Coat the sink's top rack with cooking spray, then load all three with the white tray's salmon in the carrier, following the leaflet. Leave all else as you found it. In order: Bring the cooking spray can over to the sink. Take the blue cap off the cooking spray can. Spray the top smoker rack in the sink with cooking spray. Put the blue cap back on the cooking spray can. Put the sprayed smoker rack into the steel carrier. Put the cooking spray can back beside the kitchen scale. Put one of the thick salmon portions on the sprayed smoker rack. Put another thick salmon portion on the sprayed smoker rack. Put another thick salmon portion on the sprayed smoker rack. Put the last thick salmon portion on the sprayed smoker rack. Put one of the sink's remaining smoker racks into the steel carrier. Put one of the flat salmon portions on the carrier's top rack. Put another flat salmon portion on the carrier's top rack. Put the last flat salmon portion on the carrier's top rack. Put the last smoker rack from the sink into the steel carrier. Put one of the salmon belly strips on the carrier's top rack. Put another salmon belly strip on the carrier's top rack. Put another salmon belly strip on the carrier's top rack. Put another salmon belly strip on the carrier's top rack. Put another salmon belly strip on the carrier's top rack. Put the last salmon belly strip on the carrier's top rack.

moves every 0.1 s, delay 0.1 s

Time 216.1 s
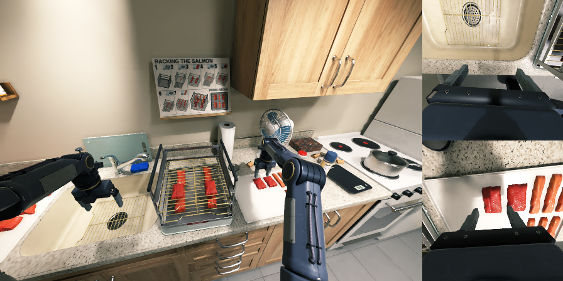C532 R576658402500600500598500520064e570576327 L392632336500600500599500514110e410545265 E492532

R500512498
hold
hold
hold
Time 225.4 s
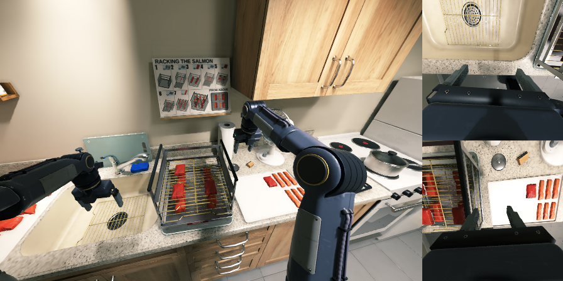C532 R542602391497598519598500520063e559548302 L392632336500600500599500514110e410545265 E492532

R548538510495499499500e517518519
R546542512496499499500
R544543512496500499500
R542542513496499499500
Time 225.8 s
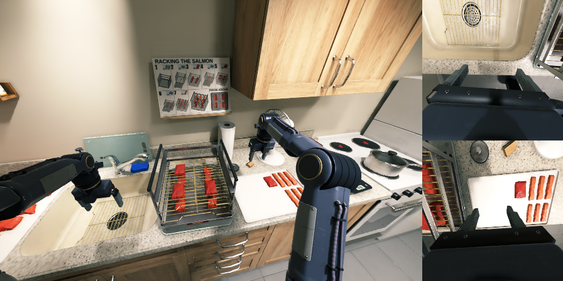C532 R562620395498599511598500521063e566555309 L392632336500600500599500514110e410545265 E492532

R544544513496499499500
R543543513496499499500
R543543513496500499500
R539540512497500499500
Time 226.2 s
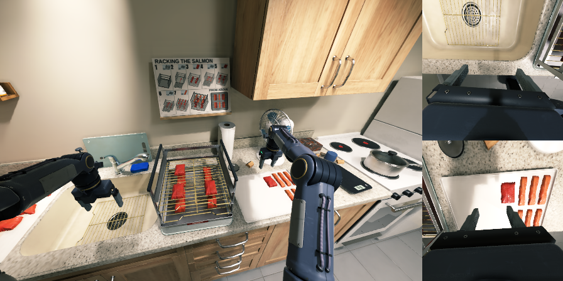C532 R581639402499600504597500523063e572568320 L392632336500600500599500514110e410545265 E492532

R531536509497499499500
R521530506
R511524503499500499500
R504520500
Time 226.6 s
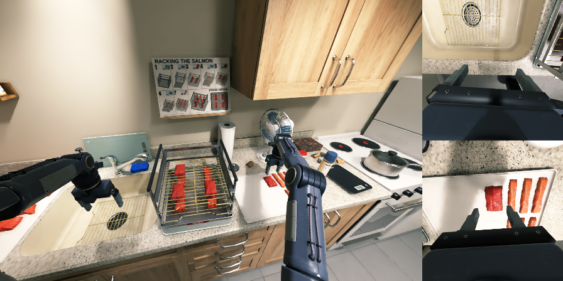C532 R593654406500600500597500523063e576585329 L392632336500600500599500514110e410545264 E492532

R501520499
R501516499
R500506499
hold
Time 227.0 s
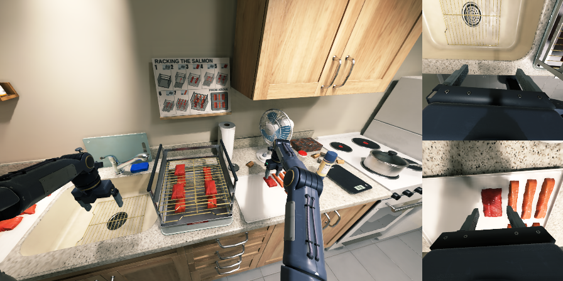C532 R594662406500600500597500523063e576590331 L392632336500600500599500514110e410545264 E492532

hold
hold
hold
R499509499
R499518500501500500500
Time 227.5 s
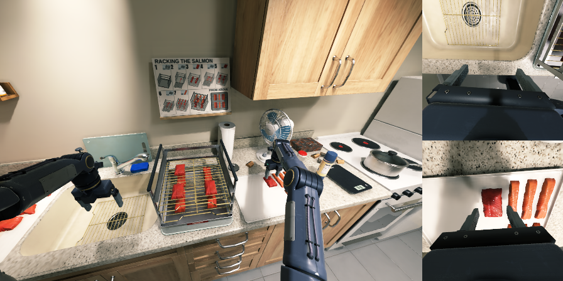C532 R594662406500600500597500523063e576589331 L392632336500600500599500514110e410545265 E492532

R499520500
R499516499
R500514498
R500512499
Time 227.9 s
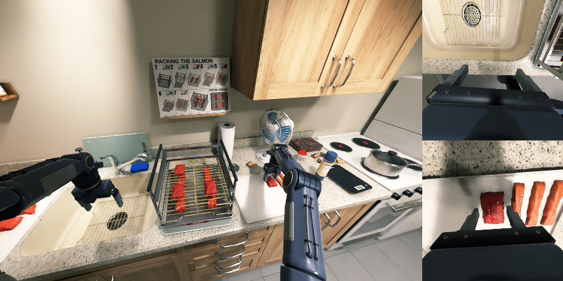C532 R593670406500600500597500523063e577592332 L392632336500600500599500514110e410545265 E492532

hold
R500501499
hold
R500501499500500500496
hold
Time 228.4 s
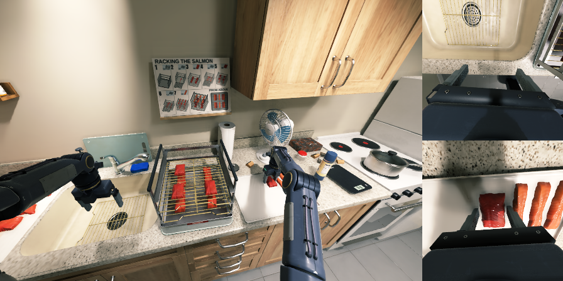C532 R594673407500600500597500523063e577594332 L392632336500600500599500514110e410545265 E492532

hold
hold
hold
R500501499500500500496
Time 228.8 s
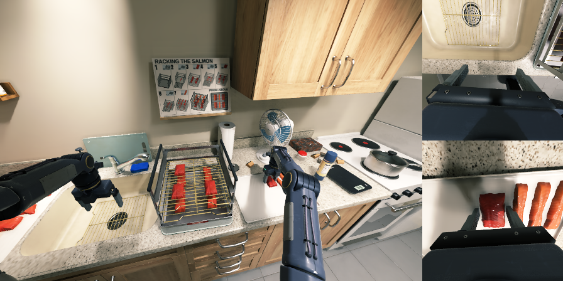C532 R594673407500600500597500523059e577594332 L392632336500600500599500514110e410545265 E492532

hold
R500501498500500500496
hold
hold
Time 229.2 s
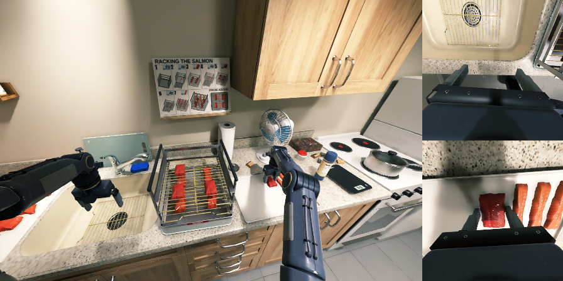C532 R594673407500600500597500523058e577594332 L392632336500600500599500514110e410545265 E492532

R500493499
R499483498
R497469497
R492461494
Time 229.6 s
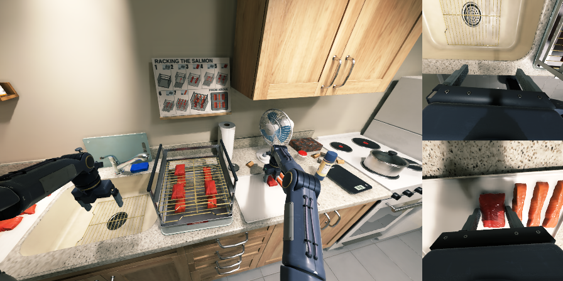C532 R593670406500600500597500523058e576592331 L392632336500600500599500514110e410545264 E492532

R482457489
R473456484
R469456481
R469457481
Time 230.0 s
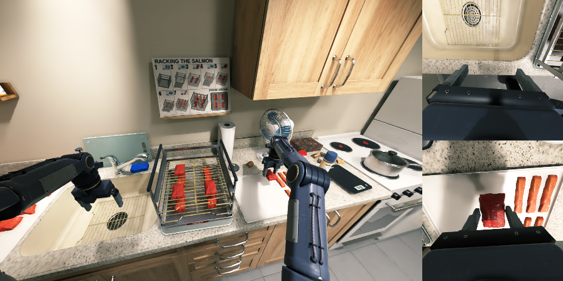C532 R586652402500600501597500523058e574577326 L392632336500600500599500514110e410545264 E492532

R468458482
R467457482
R469458482
R468456481
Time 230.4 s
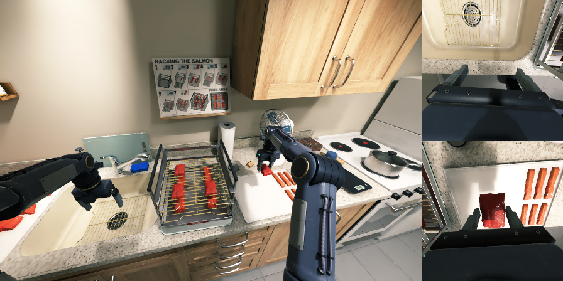C532 R573634395500600500597500523058e569563317 L392632336500600500599500514110e410545265 E492532

R469458481
R469459482
R466459484
R463462485501501500500
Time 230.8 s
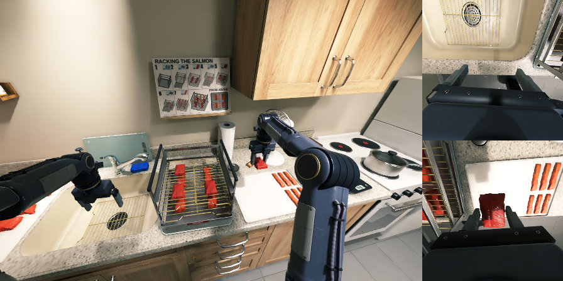C532 R559615387500600500597500523058e564553308 L392632336500600500599500514110e410545265 E492532

R458467487
R454472490502501501500
R452480494503502501500
R447484497503503501500
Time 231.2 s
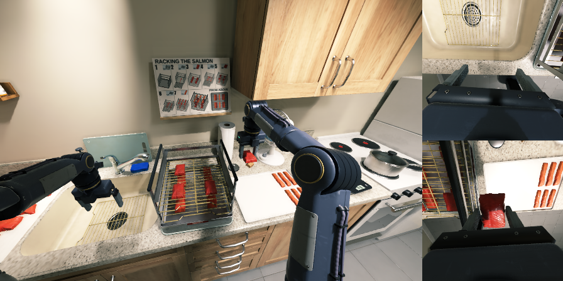C532 R541601382500600502598499522058e558549304 L392632336500600500599500514110e411545265 E492532

R446490500503503501500
R446495502504503501500
R450504507505502501500
R452512513505502501500
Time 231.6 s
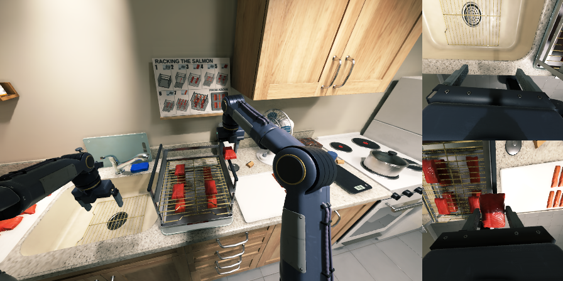C532 R517596382499600507598499517058e548549306 L392632336500600500599500514110e411545265 E492532

R462524520505502502500
R472535525506501502500
R484541528506500501500
R490544529505500501500
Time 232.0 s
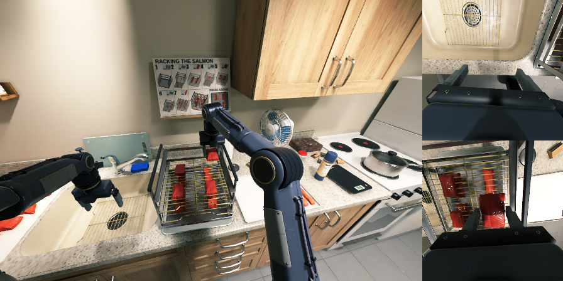C532 R500606390498599515599500515058e538555312 L392632336500600500599500514110e411545265 E492532

R494545528504500501500
R496543525504500501500
R498538517504500501500
R501532508
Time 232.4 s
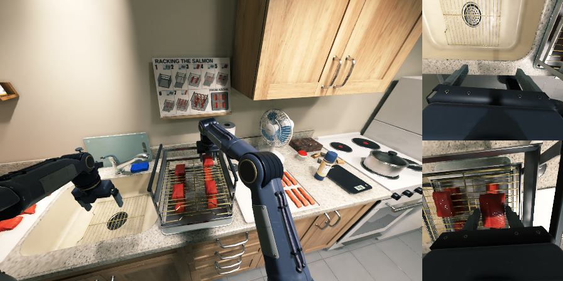C532 R495626402497598521599500515058e533564320 L392632336500600500599500514110e411545265 E492532

R502524502
R502517500
R502512499
R502508499
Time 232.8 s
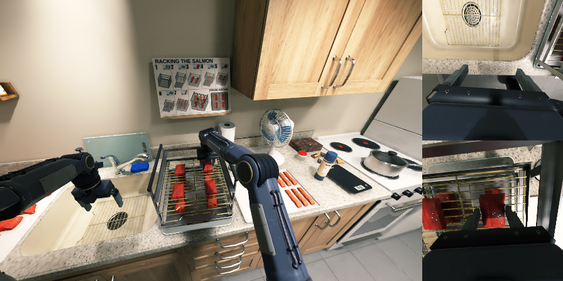C532 R495638405497597523599500515058e533567323 L392632336500600500599500514110e411545265 E492532

hold
hold
hold
hold
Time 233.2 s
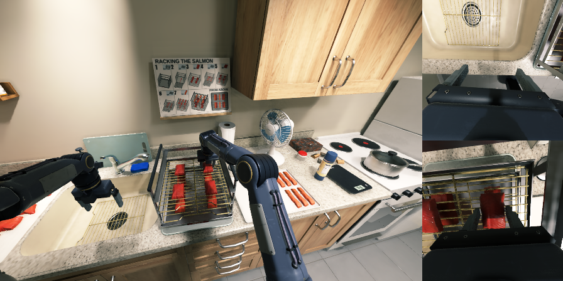C532 R495640405496597523599500515058e533568323 L392632336500600500599500514110e411545265 E492532

hold
R502500499
R503500499
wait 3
R501500499500500499517
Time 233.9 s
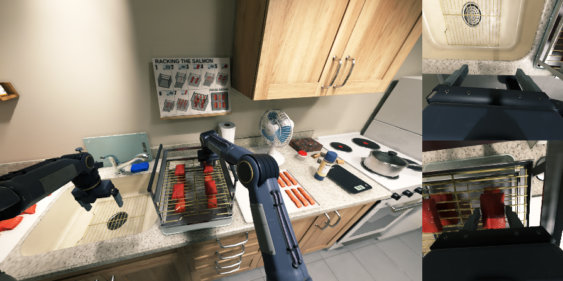C532 R495640405496597523599500515058e533568323 L392632336500600500599500514110e411545265 E492532

hold
R501500499500500500500
hold
hold
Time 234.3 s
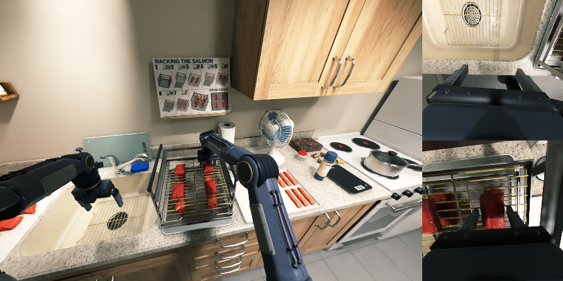C532 R495640405497597522599500515070e533568323 L392632336500600500599500514110e411545265 E492532

hold
R501490498
R501475497
R499460494
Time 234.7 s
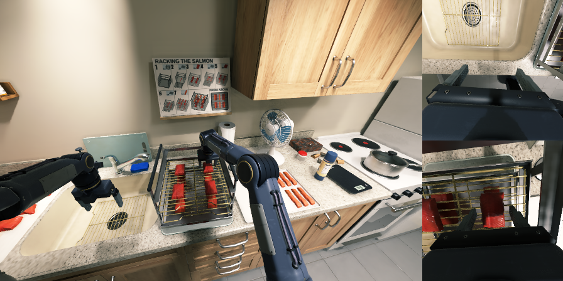C532 R495637405497597523599500515075e533567323 L392632336500600500599500514110e411545264 E492532

R497453490
R494447485
R492444480
R502445477501500500500
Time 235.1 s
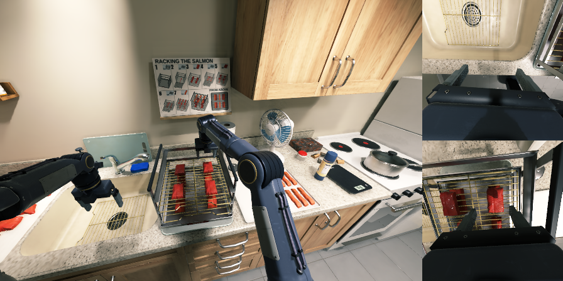C532 R493616400497597523599500515075e533562318 L392632336500600500599500514110e411545265 E492532

R520451477
R540464480
R555483484
R563497488
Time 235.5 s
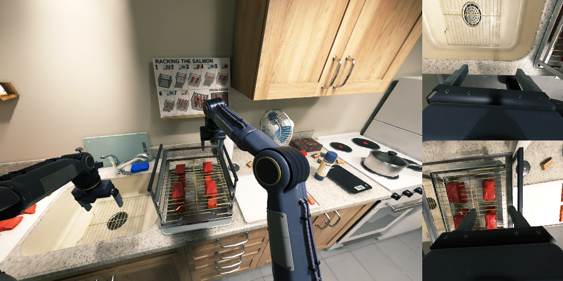C532 R504597391497597524599500515075e539552309 L392632336500600500599500514110e411545265 E492532

R564501490
R565501489500501500500
R563501489
R565504488501500500500
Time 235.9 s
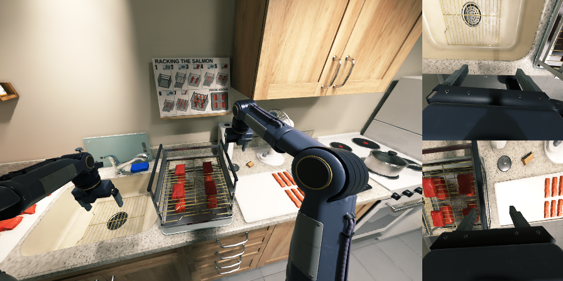C532 R532598387497597524599500514075e556545299 L392632336500600500599500514110e411545265 E492532

R563508486
R561512483
R555516482
R552521480
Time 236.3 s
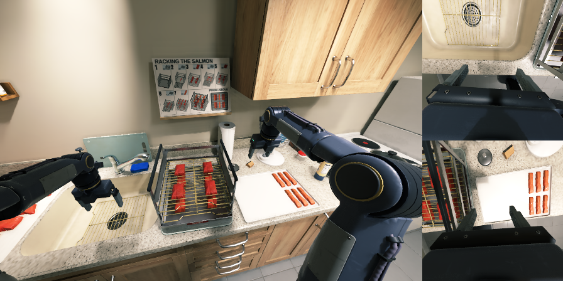C532 R559602381496597525599500515075e568543289 L392632336500600500599500514110e410545265 E492532

R549526477
R547529475
R545529474
R546530474
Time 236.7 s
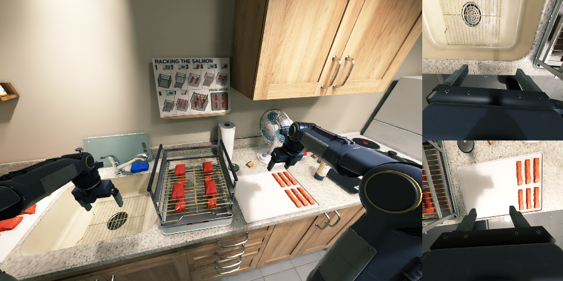C532 R580614371496597525599500514075e574541281 L392632336500600500599500514110e410545265 E492532

R544530475501500500500
R545530474
R546531474
R546531474
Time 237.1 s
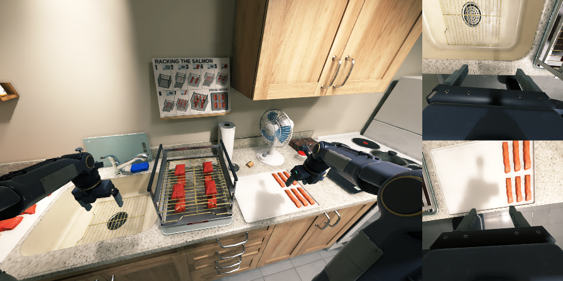C532 R600628361496597526599500515075e578542277 L392632336500600500599500514110e410545265 E492532

R545530475
R540527477
R533522480
R523515486
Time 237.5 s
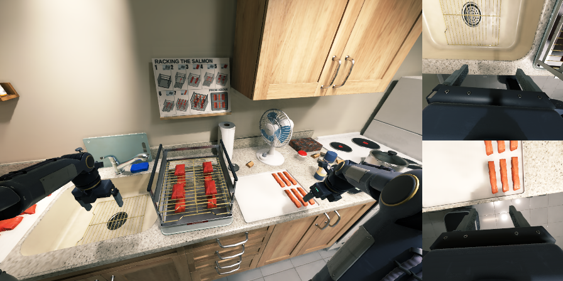C532 R619641351496597526599500515075e582544279 L392632336500600500599500514110e410545265 E492532

R510506494
hold
R499499499
hold
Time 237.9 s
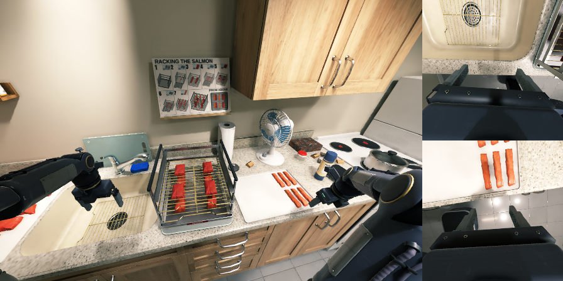C532 R623644348496597526599500514075e584546281 L392632336500600500599500514110e410545265 E492532

B499503499
B496510497
B491522495
B486533493
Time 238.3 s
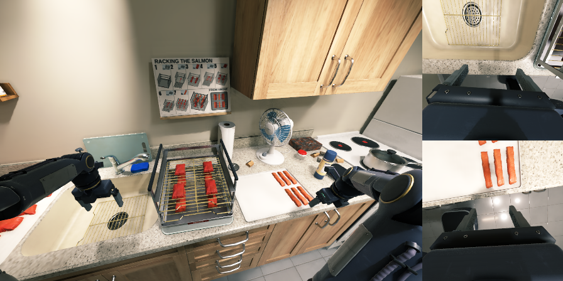C532 R623644348496597525599500514075e584546281 L392632336500600500599500514110e410545265 E492532

B483542490
B480550487
B477556486
B477557486
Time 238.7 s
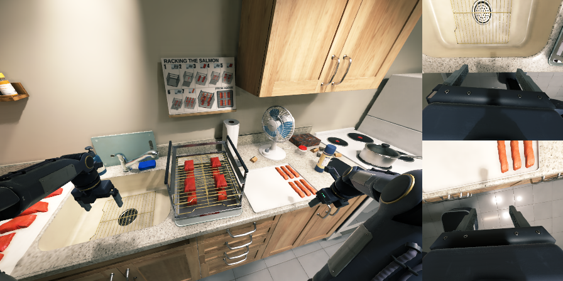C532 R623644348496597525599500515075e586545282 L392632336500600500599500514110e412545266 E492532

B477559486
B477557486
B478553487
B481547488
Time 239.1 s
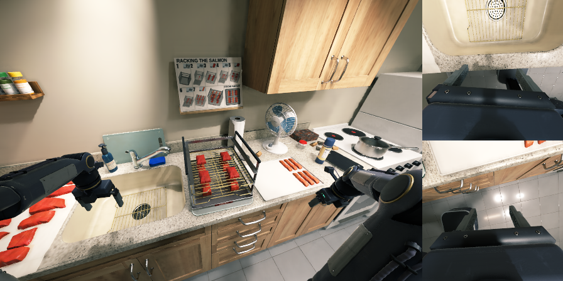C532 R623644348496597525599500514075e587546283 L392632336500600500599500514110e413545266 E492532

B485538491
B488530493
B492518495
hold
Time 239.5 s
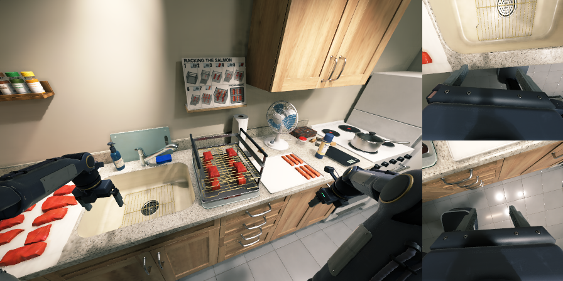C532 R623643349497597526599500514075e586546282 L392632337500600500599500514110e412546266 E492532

hold
hold
hold
hold
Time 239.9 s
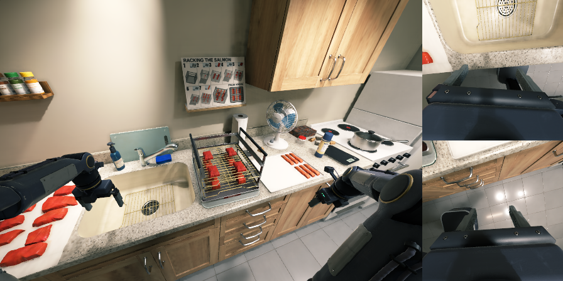C532 R623644348496597525599500514075e584546281 L392632336500600500599500514110e410546265 E492532

hold
hold
L500501501
L498511513500498500500
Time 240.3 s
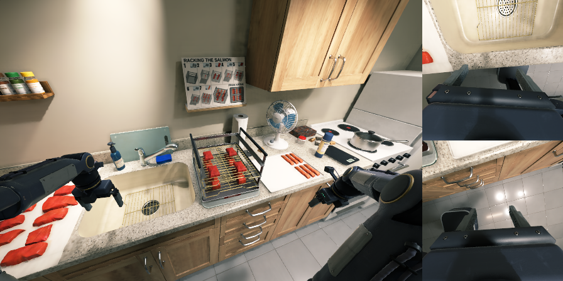C532 R623644348496597526599500514075e584546281 L392632336500600500599500514110e410545265 E492532

L496523527500497500500
L495532537500496500500
L494536542500495500500
L494538545501495500500
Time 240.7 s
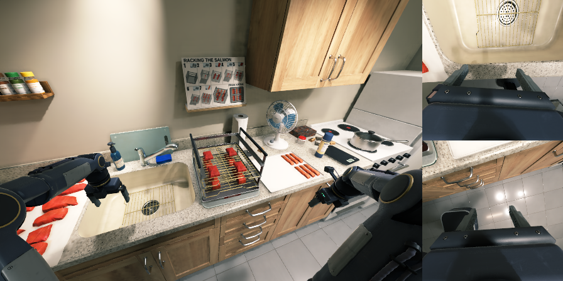C532 R623644348496597525599500514075e584546281 L390643349500600499598500520110e408552277 E492532

L494538545501495501500
L494539546501495501500
L495539545501495500500
L495539542501495500500
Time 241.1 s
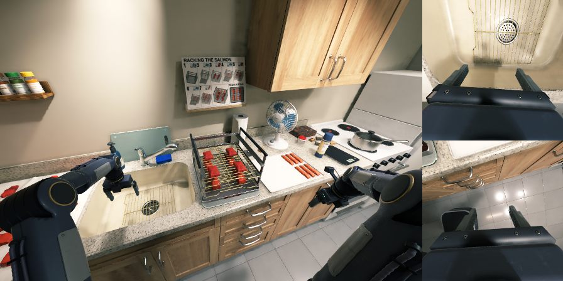C532 R623644348496597526599500514075e584546280 L388660369500600499596500527110e406568297 E492532

L495539535501496500500
L497536522501497501500
L498533510
L498530503
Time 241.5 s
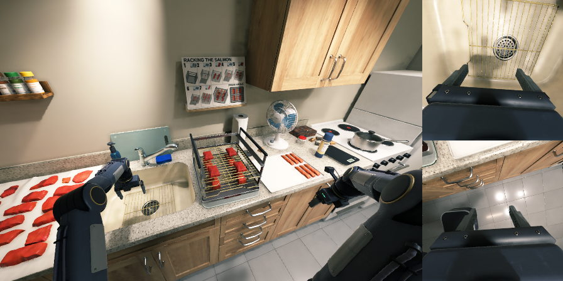C532 R623644348496597525599500514075e584546280 L386677382500600499595500532110e408589311 E492532

L499527500
L500517499
L500505499
hold
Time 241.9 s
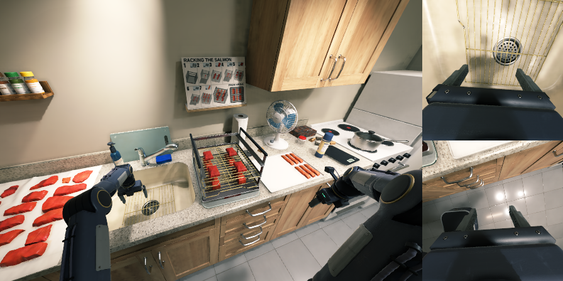C532 R623644348496597525599500514075e584546280 L386686383500600500595500532110e408597314 E492532

L500499499
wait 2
L501515499
L501531499
L501541498500501499500
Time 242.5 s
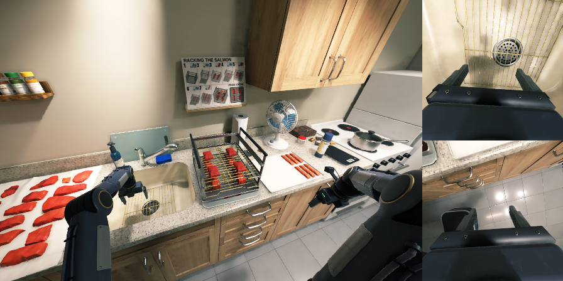C532 R623644348496597526599500514075e584546280 L386691383500600500595500532110e407598314 E492532

L501543498
L502540499
L501535499
L500529499
